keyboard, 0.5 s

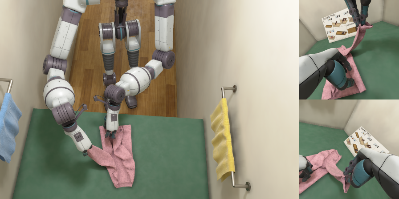R -169 1387 425, 1 100 0, 55 -1 -84, 0, tips 21 43 152, 35 55 153, 6 57 153. L -74 1521 571, -21 98 -5, -25 -1 97, 30, tips 21 -33 153, 30 -83 154, 6 -84 155. Base. Camera 2385, 10 88 46, 99 -11 0

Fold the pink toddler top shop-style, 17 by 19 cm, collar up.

R> a17 f11 q1 L> a22 f17 i2 q7 l7 x1
